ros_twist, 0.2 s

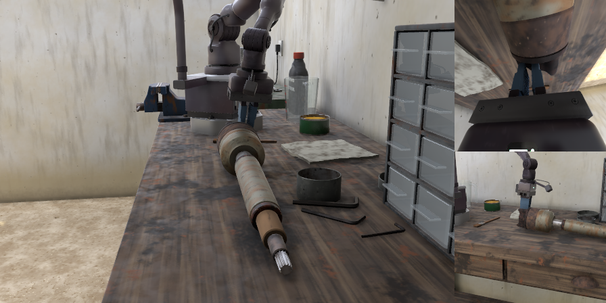R 223 -353 979, -15 1 -99, -84 -53 12, 9. Camera 626 -1290 1169, -42 87 -25, 90 43 -2

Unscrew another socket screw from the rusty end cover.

twist: {linear: {x: 0.007, y: 0.009, z: -0.015}, angular: {x: -0.87, y: 1.50, z: 0.16}}
gripper: {position: 0.000}
